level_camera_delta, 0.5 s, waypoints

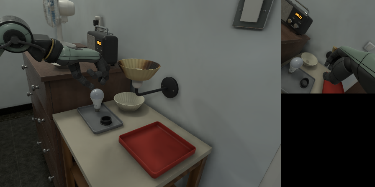R -137 219 561, 32 91 26, 71 -41 57, 21, tips 20 38 148, 30 78 150, 8 77 149, -13 48 79. Camera 421, 3 40 91, 100 -9 0

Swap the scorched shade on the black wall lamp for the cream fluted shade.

R535400476504500494503t500497500i500499500m500502500r500500501
